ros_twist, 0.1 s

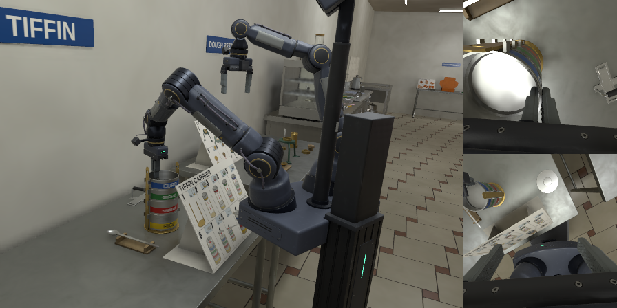R 371 68 538, 0 0 -100, 0 -100 0, 110. L 511 333 196, 0 0 -100, 100 -1 0, 4. Base. Camera -731 1037 684, 72 -64 -26, -64 -76 7

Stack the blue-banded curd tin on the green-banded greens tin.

right_twist: {linear: {x: 0.000, y: 0.000, z: 0.000}, angular: {x: 0.00, y: 0.00, z: 0.00}}
right_gripper: {position: 0.110}
left_twist: {linear: {x: 0.002, y: 0.003, z: 0.000}, angular: {x: 0.00, y: 0.00, z: 0.00}}
left_gripper: {position: 0.044}
cmd_vel: {linear: {x: 0.000, y: 0.000}, angular: {z: 0.00}}
